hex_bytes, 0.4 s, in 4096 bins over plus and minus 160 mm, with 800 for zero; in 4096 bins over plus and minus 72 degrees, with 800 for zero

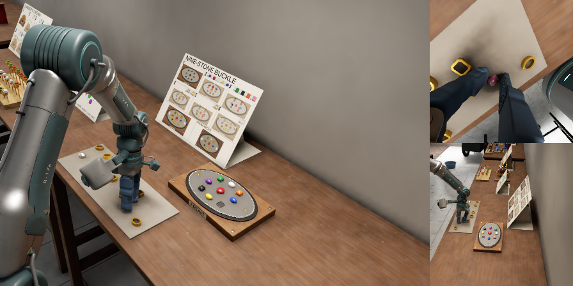R -200 761 831, -4 97 -23, -19 -23 -96, 26. Base. Camera 785, 4 54 84, 100 -7 0

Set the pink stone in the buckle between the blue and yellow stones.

7FC7EC8428008027F7DB1800800800
